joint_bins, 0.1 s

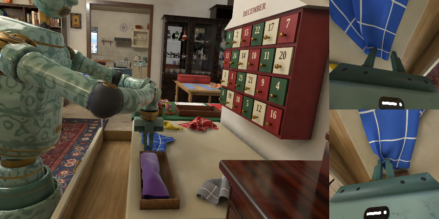R joints 84 24 -85 93 104 -106 11, 535 -89 768, 1 -1 -100, 100 1 1, 10. L joints 79 30 -78 96 105 -111 9, 534 126 772, 0 -1 -100, -100 1 0, 40. Torso joints 223. Base. Camera 481 -964 1118, 12 97 -21, 99 -11 6

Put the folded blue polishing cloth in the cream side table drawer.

128 128 128 129 128 128 129 94 128 128 128 129 128 128 129 102 128 128 128 128
